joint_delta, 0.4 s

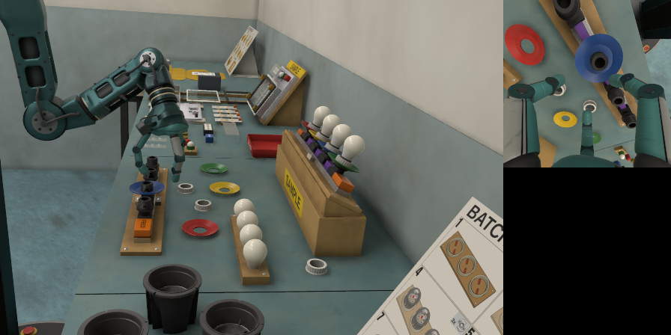R joints -17 -1 126 -39 -105 -128, 376 23 897, 0 0 -100, -62 78 0, 78, tips 0 -47 153, 41 24 152, -41 24 152. Torso joints 711. Base. Camera 598 -1069 1318, -2 94 -34, 100 5 7

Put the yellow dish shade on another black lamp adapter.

R418651242492545623501t500500500i500500500m500500500 B500500500
